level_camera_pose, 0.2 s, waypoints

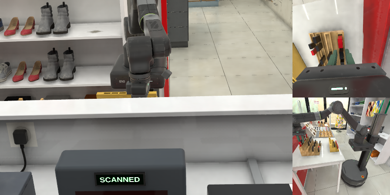R -42 601 1248, 0 100 0, -12 0 -99, 26. Base. Camera 751, -2 40 92, 100 5 0
R490650562500600500488500401026 B500500500

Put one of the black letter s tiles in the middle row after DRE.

R489650562500600500488500401007
